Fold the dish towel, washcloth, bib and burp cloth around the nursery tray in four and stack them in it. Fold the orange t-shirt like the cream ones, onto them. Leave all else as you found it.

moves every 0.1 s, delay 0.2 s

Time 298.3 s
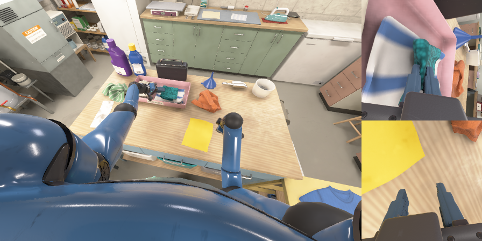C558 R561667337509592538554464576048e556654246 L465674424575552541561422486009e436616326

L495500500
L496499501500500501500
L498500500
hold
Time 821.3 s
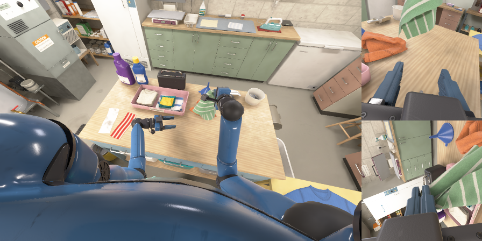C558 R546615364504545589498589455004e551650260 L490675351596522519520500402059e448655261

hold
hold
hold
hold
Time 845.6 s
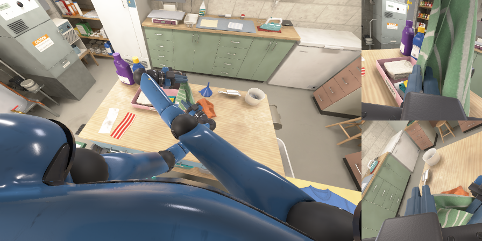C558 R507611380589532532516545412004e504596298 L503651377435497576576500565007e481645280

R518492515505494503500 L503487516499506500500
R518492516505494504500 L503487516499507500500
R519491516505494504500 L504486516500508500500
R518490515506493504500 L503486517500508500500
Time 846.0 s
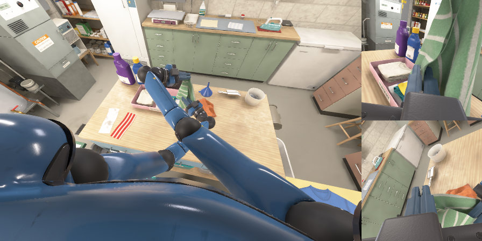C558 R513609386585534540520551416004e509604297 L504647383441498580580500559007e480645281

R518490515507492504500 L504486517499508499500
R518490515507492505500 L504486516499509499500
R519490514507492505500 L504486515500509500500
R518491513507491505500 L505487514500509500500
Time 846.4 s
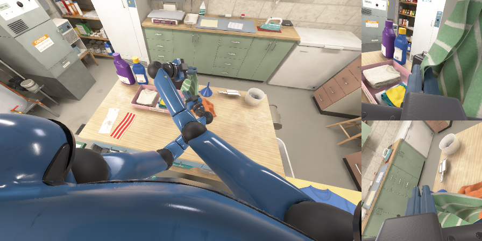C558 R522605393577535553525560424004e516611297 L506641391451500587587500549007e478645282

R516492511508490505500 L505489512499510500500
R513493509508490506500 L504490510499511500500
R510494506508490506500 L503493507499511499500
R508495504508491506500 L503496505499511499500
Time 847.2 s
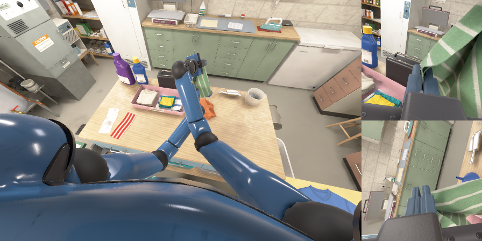C558 R532600399549535580527581448004e529625292 L509634398483507598598501517007e471648279

R497502486502491513500 L505505489491511500500
R495502484502491513500 L505505487491511500500
R495502482502490513500 L505505486491512500500
R495503481501490513500 L504506486490512500500
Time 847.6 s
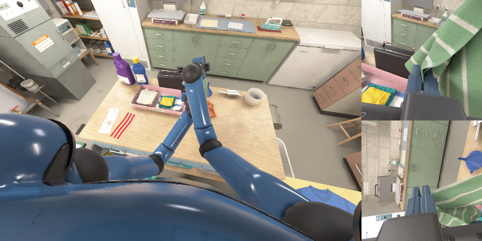C558 R531601394529540587518587454004e534632287 L512636394500520598600502499006e467651275

R496503481501490514500 L504505487490512500500
R497503482502490513500 L504504488491513501500
R500503483501493510500 L503502491494513505500
R502503485499496506500 L502501494497512509500
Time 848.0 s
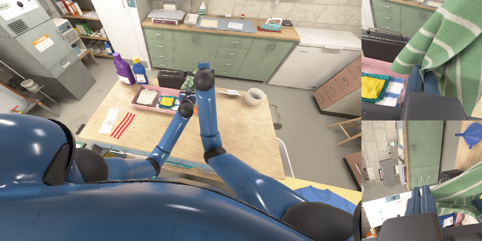C558 R529602386509541591508590458004e540638281 L513638388516533593598501482006e463652273

R503504486498498504500 L501500495499511511500
R504505486498499503500 L500499496501512513500
R506505485498499502500 L500499496501512513500
R507506485498499502500 L500499496500512513500
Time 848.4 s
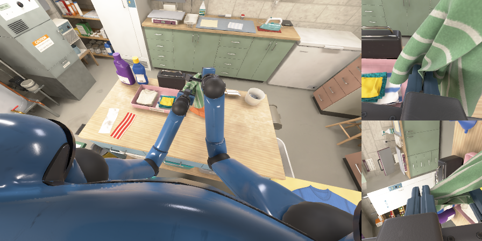C558 R530604379500543590502590457004e543641277 L514638385528539588592514464006e462652273

R508506485498499502500 L501497496501512514500
R509507485498499502500 L501497497501512514500
R509507486498499503500 L501497496501512513500
R508508487498499503500 L500497496501512513500
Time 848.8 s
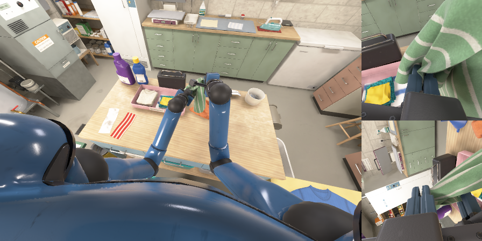C558 R534607372497546589500589454004e546644273 L514638384536546581577535447006e462652275

R508508489498500502500 L499498496501511513500
R507509490497500502500 L499498496501511514500
R507509491497499502500 L500498495501512514500
R507509493498499502500 L500497495501511513500
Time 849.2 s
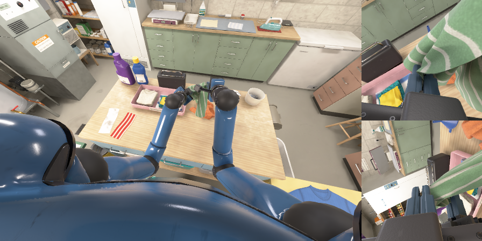C558 R538611367494549587496587451004e549646269 L514637382540553575557550435006e462651278

R506510495497500502500 L498497494502510512500
R506512496496501502500 L497497494503509511500
R506513496496501503500 L497497493503509511500
R505513496496501502500 L496497493504508511500
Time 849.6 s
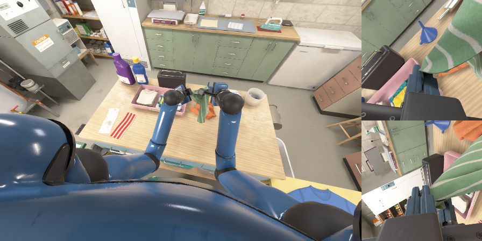C558 R540615364492552585494585448004e551648266 L513636380541557571538560430006e463650280

R505513497496501502500 L495497493504508510500
R504513497496501502500 L496497492503508510500
R504513497497500502500 L496497493503507510500
R504513497497500502500 L495497493503507509500
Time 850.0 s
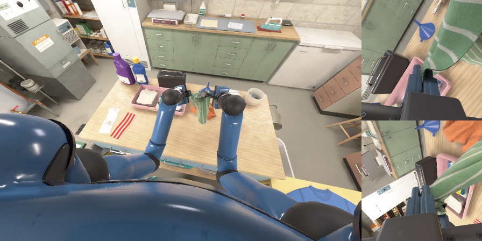C558 R543621363492557582491581443004e552649263 L512635376540560569518568429006e463650280

R503513498497501502500 L495498493503507508500
R502512498497501501500 L495498493502506507500
R501507498 L497499495501503505500
hold
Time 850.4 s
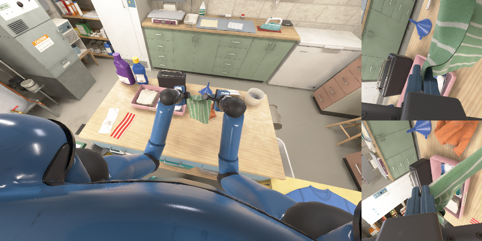C558 R544627362491560579488578439004e553650261 L510634373539562568501573432006e462650279

hold
hold
R501504500499500501500 L498498498501503503500
R502509499498500502500 L496498495502505506500
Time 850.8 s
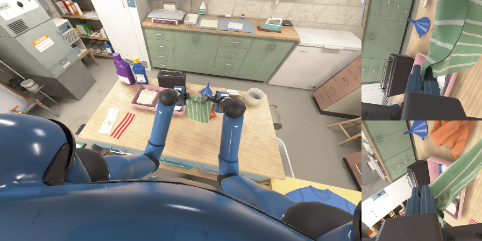C558 R544628362491561579488578438004e553650260 L509634373538563567498573432006e462650279

R501511499497501501500 L495498494503505506500
R501510499498501501500 L496498494502504505500
L498499496501502503500
hold
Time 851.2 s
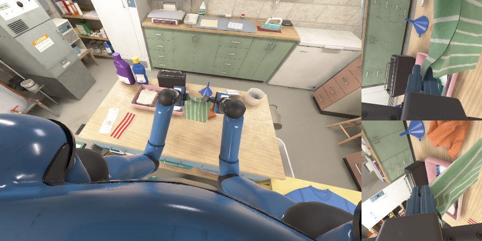C558 R545632362490563577486575436004e554650259 L508633371538564567488575435006e462650279

R500500500
L500499500
hold
hold
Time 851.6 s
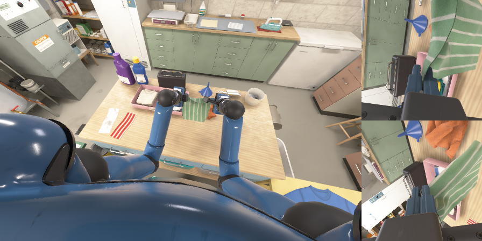C558 R545633362490563577485575436004e554651259 L507633370537564567486575435006e462651279

hold
hold
hold
hold
hold
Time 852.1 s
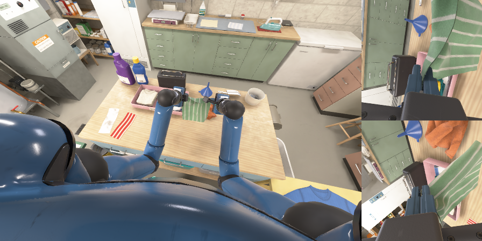C558 R545633362490563577485575436004e554651259 L507633370537564567486575435006e462650279

hold
hold
hold
hold
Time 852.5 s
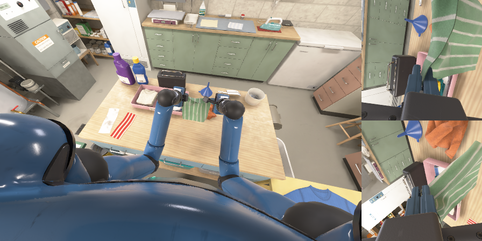C558 R545633362490563577485575436004e554651259 L507633370537564567486575435006e462650279

hold
hold
hold
hold
hold
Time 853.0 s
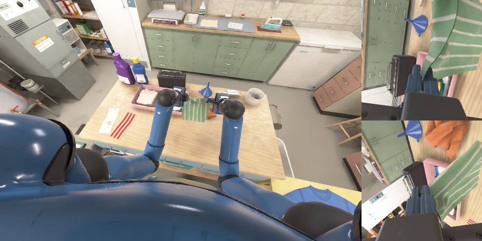C558 R545633362490563577485575436004e554651259 L507633370537564567486575435006e462650279

hold
hold
hold
hold
